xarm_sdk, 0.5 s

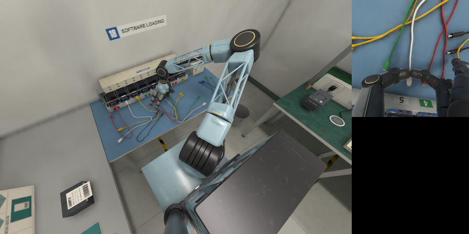R 613 -151 831, -1 8 -100, -20 98 8, 0, tips 0 -12 158, 30 107 170, 0 8 160, -30 107 170. Base. Camera -3 164 1631, 44 -31 -85, -57 -82 0
arm.set_servo_cartesian([613.5, -150.6, 830.7, 175.5, 0.6, -168.5])
arm.set_gripper_position(0)
arm.move_thumb(0.0, -11.9, 158.2)
arm.move_index(30.3, 107.4, 169.8)
arm.move_middle(0.0, 7.7, 160.5)
arm.move_ring(-30.3, 107.4, 169.8)
base.move(0.0, 0.0, 0.0)

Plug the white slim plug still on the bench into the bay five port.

arm.set_servo_cartesian([613.2, -150.5, 850.8, 175.4, 0.5, -168.5])
arm.move_thumb(0.0, 2.8, 148.2)
arm.move_index(30.3, 97.3, 175.1)
arm.move_middle(0.0, -15.8, 143.4)
arm.move_ring(-30.3, 98.4, 175.1)
